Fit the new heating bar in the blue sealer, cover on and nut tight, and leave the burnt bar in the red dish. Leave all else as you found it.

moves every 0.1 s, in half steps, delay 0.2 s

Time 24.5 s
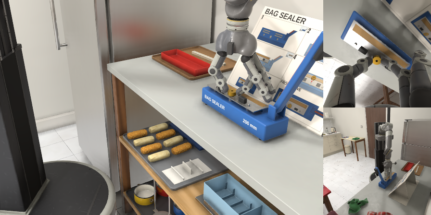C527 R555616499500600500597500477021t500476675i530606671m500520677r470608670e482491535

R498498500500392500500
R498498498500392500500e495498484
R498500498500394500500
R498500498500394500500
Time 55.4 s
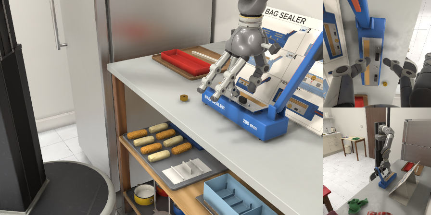C527 R561611488500600500413500450033t500470675i530625657m500527678r470625657e485508542

R500510502t500504501
R498520500t500505500
R498526500500502500500t500503499i500499501m500496499r500499501
R498522500t500506498i500495504m500491497r500495504
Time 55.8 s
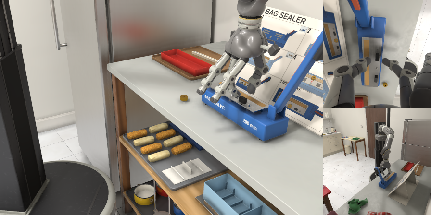C527 R561613488500600500413500450027t500473676i530625657m500523678r470625657e485509542

R500514500t500501500i500501500m500501500r500501500
Rm500503501
Ri500503498r500503498
hold
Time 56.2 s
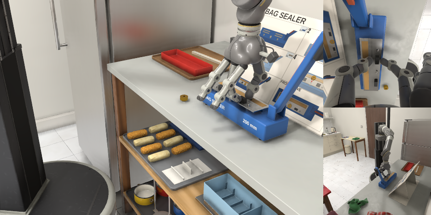C527 R560617488500600500413500451022t500476675i530624658m500521678r470624658e485512541

hold
Rt500505500m500495500
hold
Rt500505500m500495500
Rt500505500m500495500
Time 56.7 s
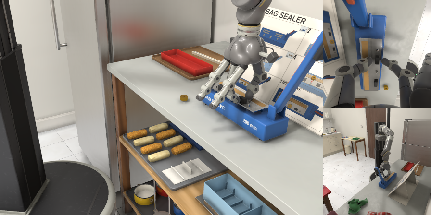C527 R560617488500600500413500451020t500477676i530625657m500520678r470625657e485512541

Rt500505500m500495500
Rt500505500m500495500
Rt500501500m500498500
Rt500510496i500498502m500484493r500498502
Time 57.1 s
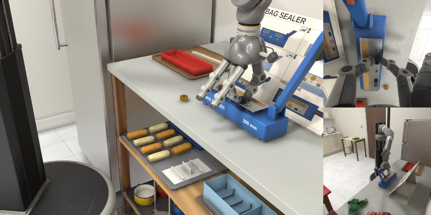C527 R560617488500600500413500451009t500483676i530625657m500515679r470625657e485512541

Rt500520490i500494505m500469483r500494505
Rt500527485i500492507m500460475r500492507
R500500500t500526486i500492506r500492506
Rt500526487i500492506r500492506
Ri500492506m500460476r500492506
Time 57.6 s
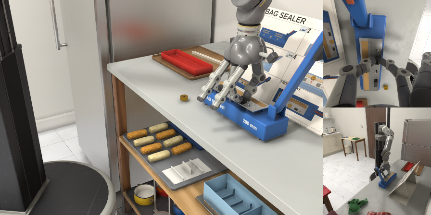C527 R560617488500600500413500451005t500485675i530619662m500513677r470619662e485512541

Ri500492505r500492505
Ri500492505r500492505
Ri500494504r500493504
R500494500i500493504r500493504
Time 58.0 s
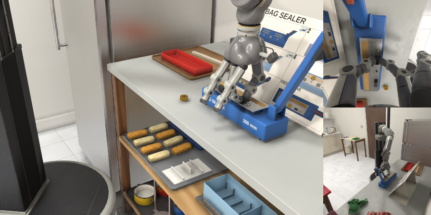C527 R560617488500600500413500451005t500485675i530608670m500513677r470608670e485512541

R500488500
R500480500i500497501r500495503
R500474500i500497501r500496502
R488472495i500497501
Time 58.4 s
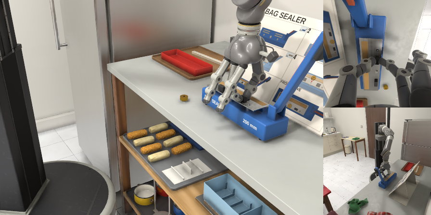C527 R560615488500600500413500451005t500485675i530601674m500513677r470601674e485510542

R469472484i500496502
R449476471i500496502r500499500e503456514
R428490458502500502500e498458506
R424512456r500498500e496472496
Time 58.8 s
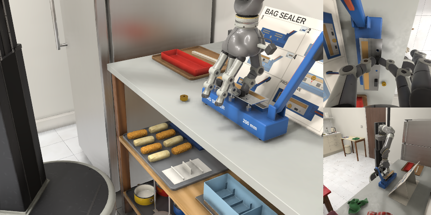C527 R556609486501600500413500451005t500485675i530597675m500513677r470597676e485501545

R436536463
R457562476
R483582489
R496582498
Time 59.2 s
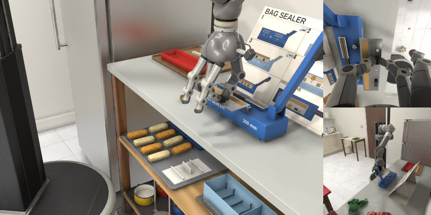C527 R541615477500600500413500451005t500485675i530595676m500513677r470595676e485500543

R500566500
R500544502
R500526502
R500512500
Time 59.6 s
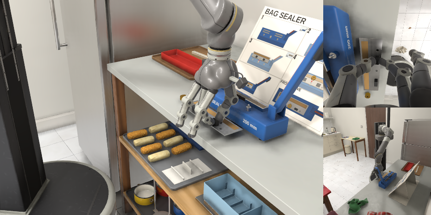C527 R540631476499600501413500451005t500485675i530595676m500513677r470595676e484511539

hold
R500500500
hold
hold
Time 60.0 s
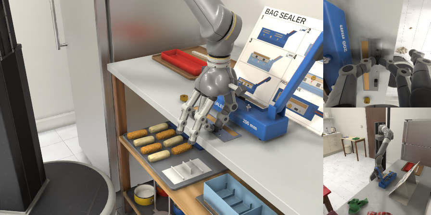C527 R540634477500600500413500451005t500485675i530595676m500513677r470595676e484512539

Rt500513494m500478490
Rt500499500m500499500
Rt500498500m500501500
Rt500498500m500502500
Rt500497500m500503500
Rt500493500i500508496m500508500r500508496
Rt500491500i500517491m500508500r500516491
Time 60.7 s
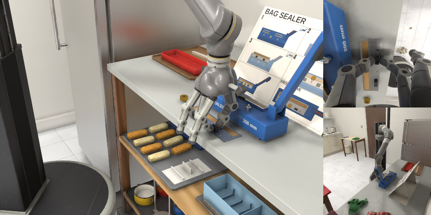C527 R540633477500600500413500451011t500482675i530595676m500516678r470595676e484512539

Rt500491500i500522486r500517491
Rt500493500i500519487m500502500r500518488
Rt500495501i500512491r500514490
Rt500499501i500507494r500510492
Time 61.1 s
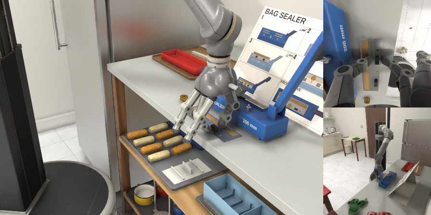C527 R540633477500600500413500451028t500472675i530616664m500524678r470614666e484512539

Rt500501501i500503497r500506495
R500494500t500502500i500503497
R500486500t500502500
R500466502t500502500
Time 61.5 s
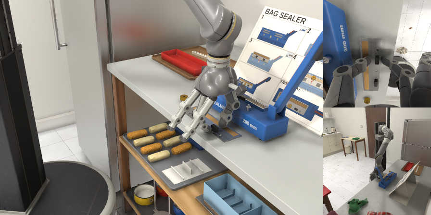C527 R540633477500600500413500451028t500472676i530621661m500523678r470624658e484512539

R498442502t500502500i500505496
R498430504
R498428504i500502498
R498440502
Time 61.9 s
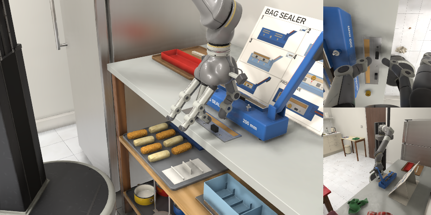C527 R540622477500600500413500451026t500474676i530624657m500523678r470624657e485502542

R500460502
R500478500
hold
R500498500500500500500
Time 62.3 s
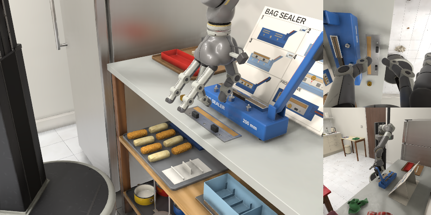C527 R539612477500600500413500451026t500474676i530624657m500523678r470624657e485495544

hold
hold
Rt500497501m500503501
Rt500481506m500519505
Rt500457506m500543505
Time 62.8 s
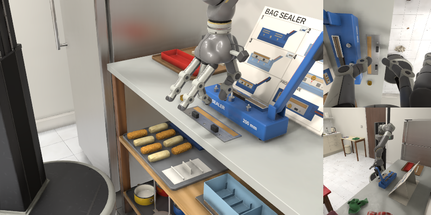C527 R539612477500600500413500451027t500474676i530624657m500524678r470624657e485495544

Rt500442500m500556500
Rt500454496m500547495
hold
Rt500484495
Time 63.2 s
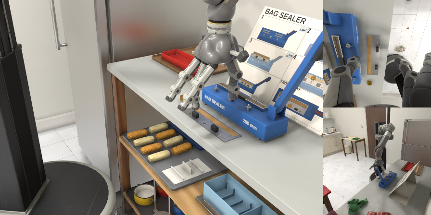C527 R539612477500600500413500451134t500422681i530624657m500579682r470624657e485495544

hold
Rt500495498
R502500502t500507499m500493499
R506500504t500512499m500489499
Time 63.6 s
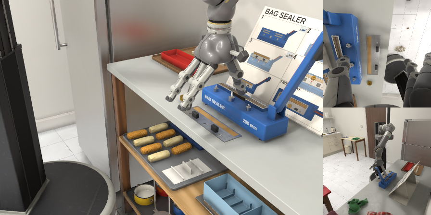C527 R539612477500600500413500451152t500407676i530624657m500590679r470624657e485495544

R511500511t500510499m500489499
R519500517t500509499m500489500
R527500521t500508499m500488500
R533500526t500507500m500488500
